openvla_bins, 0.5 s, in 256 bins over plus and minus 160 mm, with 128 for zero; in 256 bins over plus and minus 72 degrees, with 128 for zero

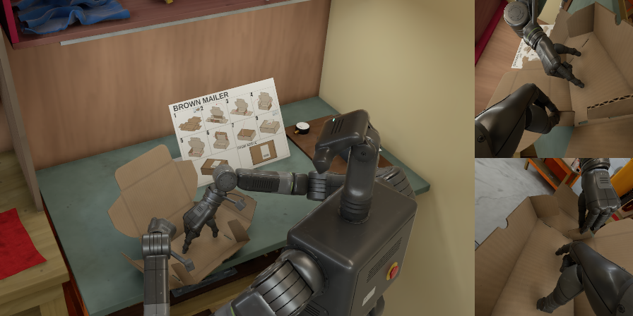R -115 259 1720, -3 80 60, -78 35 -51, 69, tips 16 -10 122, 16 104 124, 6 43 74, -9 40 66, -21 39 59. L -233 250 1627, -42 46 78, -39 69 -61, 0, tips 14 -41 123, 17 -52 126, 7 -44 67, -9 -40 59, -21 -40 53. Base. Camera 2097, 3 -80 -59

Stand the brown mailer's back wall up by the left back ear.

128 128 128 128 128 128 144 128 128 128 127 128 128 128 128 128 128 128 128 128 128 128 142 145 131 130 127 129 0 129 128 128 128 128 128 128 128 126 127 127 126 128 127 126 128 128 128
